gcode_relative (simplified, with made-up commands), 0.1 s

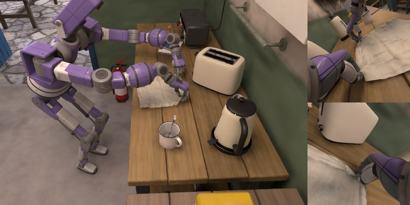R 734 28 883, 6 2 -100, 96 26 6, 0, tips 15 44 123, 21 55 125, 4 53 124, -12 50 122. L 658 231 883, 3 -3 -100, -62 78 -5, 0, tips 16 -40 122, 17 -54 124, 7 -45 63, -10 -43 56. Camera 905 -933 1691, -25 71 -66, 95 32 -2

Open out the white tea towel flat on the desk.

T1 G91 G1 X-0.2 Y0.6 Z-1.4
T2 G91 G1 X-0.9 Y0.4 Z-1.0 A0.1 B0.1 C-4.2 S0.5
